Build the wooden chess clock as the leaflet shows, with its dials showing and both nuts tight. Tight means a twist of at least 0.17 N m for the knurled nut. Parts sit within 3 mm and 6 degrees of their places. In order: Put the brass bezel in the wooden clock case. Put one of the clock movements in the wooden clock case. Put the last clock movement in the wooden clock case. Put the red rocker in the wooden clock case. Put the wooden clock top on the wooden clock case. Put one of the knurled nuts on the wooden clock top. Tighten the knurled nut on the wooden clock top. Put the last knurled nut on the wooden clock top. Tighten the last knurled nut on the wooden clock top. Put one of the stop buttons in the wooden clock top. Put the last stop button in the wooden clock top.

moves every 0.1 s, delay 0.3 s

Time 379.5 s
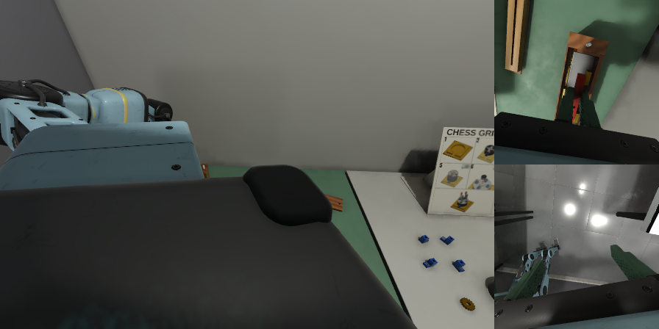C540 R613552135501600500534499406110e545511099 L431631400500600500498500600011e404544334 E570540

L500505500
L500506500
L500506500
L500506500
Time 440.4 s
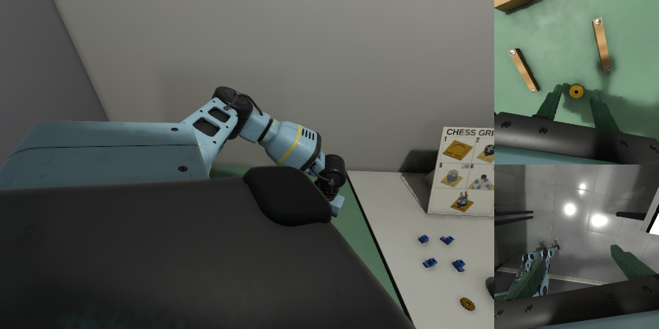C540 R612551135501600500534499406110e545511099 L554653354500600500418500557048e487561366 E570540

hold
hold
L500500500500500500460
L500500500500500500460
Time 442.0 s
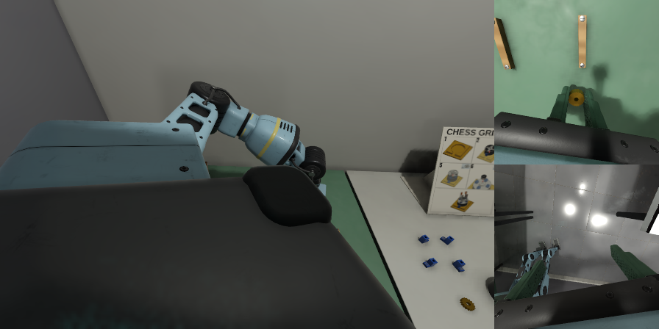C540 R612551135501600500534500406110e545511099 L540647361501600501404500526024e471557368 E570540

L454485521500473500500
L455486521500473500500
L455486522500473501500e461494485
L455486522499473501500
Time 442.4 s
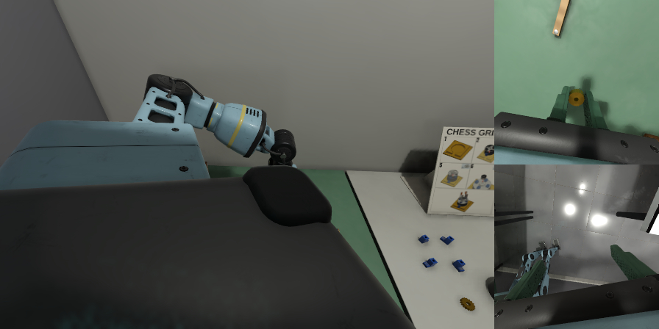C540 R612551135501600500534500406110e545511099 L521640370500600500401500486024e450552366 E570540

L455486521499473500500
L454486521500473500500
L454486521500473500500
L454487522500473500500e473498480
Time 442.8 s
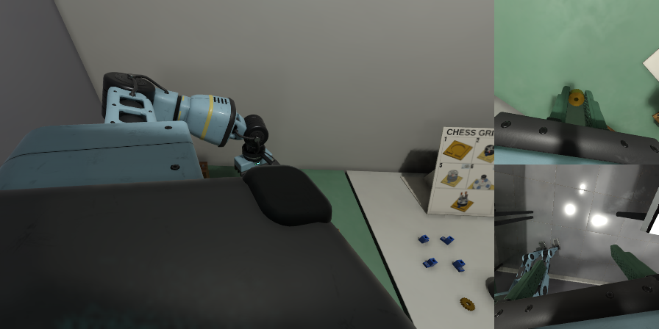C540 R612551135501600500534500406110e545511099 L501634380500600500415500447024e433549359 E570540

L455488522500473501500e478499482
L456489521500474501500e482498484
L459491520500476500500e485498486
L468497516500480500500e490499491
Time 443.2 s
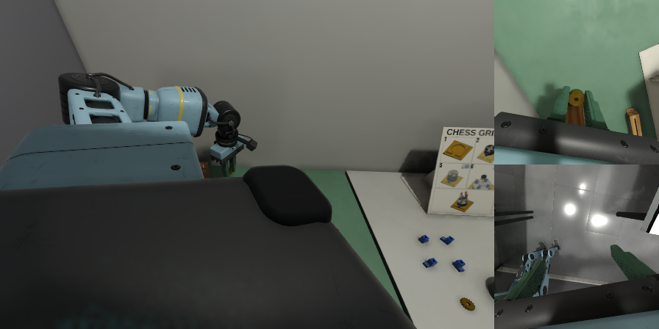C540 R612551135501600500534500406110e545511099 L481628389500600500443500418024e420547351 E570540

L479503510500486500500e495500496
L489504505501493501500
hold
hold
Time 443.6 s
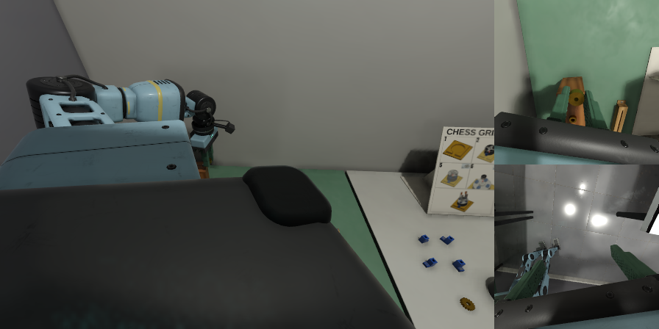C540 R612551135501600500534500406110e545511099 L464625398500600499476499403024e413546345 E570540

hold
L500500500
L498501501
L497503502499500499500
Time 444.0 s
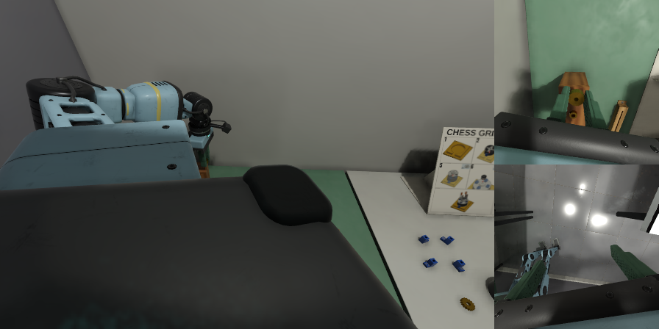C540 R613552135501600500534499406110e545511099 L462626399499600500482500402024e413547345 E570540

L496503502
L496503502
L496503502
L498504501
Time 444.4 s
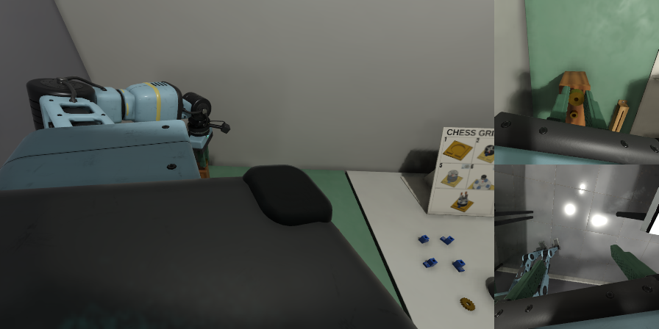C540 R613552135501600500534499406110e545511099 L461627400500600499482499402024e413547345 E570540

L500505500
L500506500
L500506500
L500505500
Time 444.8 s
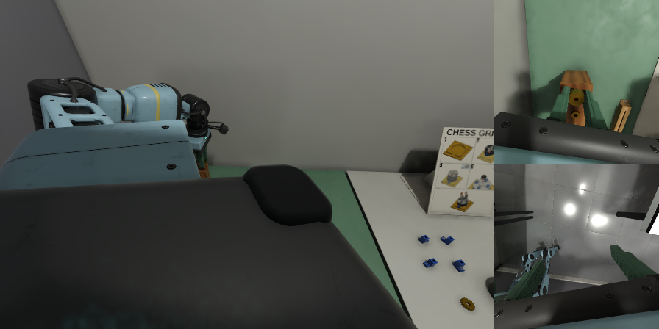C540 R613552135501600500534499406110e545511099 L460628400500600499482499402024e413547345 E570540

hold
hold
hold
L500501500500523500504e500503500
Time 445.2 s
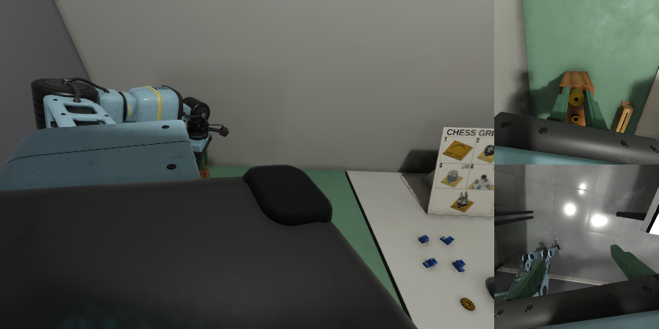C540 R613552135501600500534499406110e545511099 L460631400500600500482500402024e413547345 E570540

L500501500500546500500
L500501500500556500500e500501499
L500501500500556500500
L501501501500556499500e499502499
L501501501500555499500
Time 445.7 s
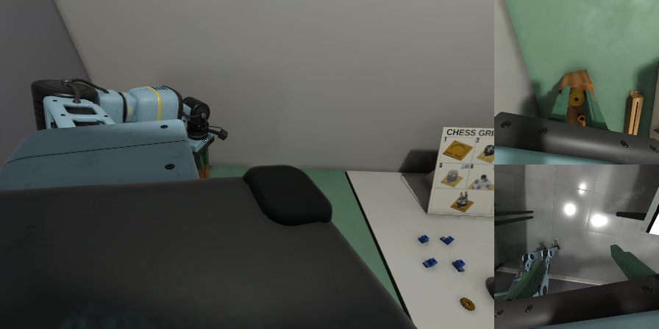C540 R612552135501600500534499406110e545511099 L459630400500600499451500413024e413547345 E570540

L501501501500556499500e500501500
L501501501501556499500
L502501501501556499500e499502499
L502501501500556499500
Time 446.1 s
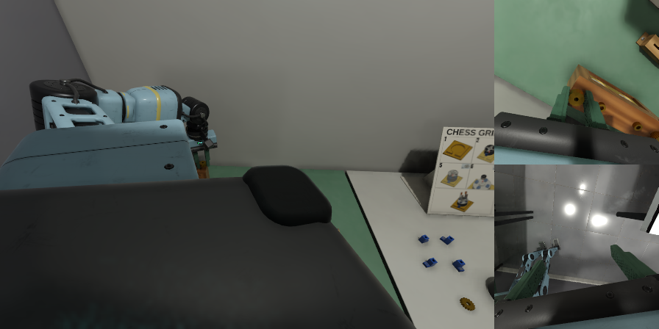C540 R612551135501600500534500406110e545511099 L459630400500600499403500477024e413547345 E570540

L503501501500556499500e500502500
L503501501500557499500
L503501501500557499500e500502500
L503501500500556499500
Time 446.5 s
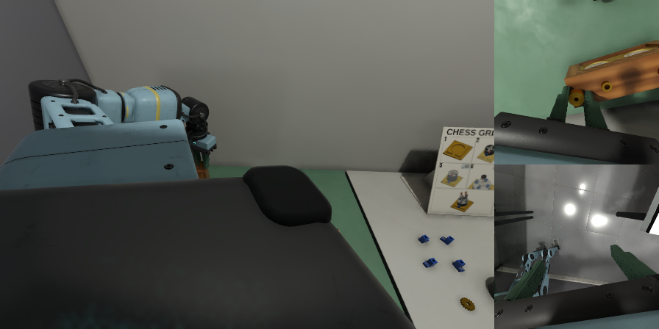C540 R612551135501600500534499406110e545511099 L459630400500600499418500557024e413547345 E570540

L504501500500556499500e500502500
L504501500500556499500e500503500
L504501499500555499500e500502500
L503501499500556499500e500501500
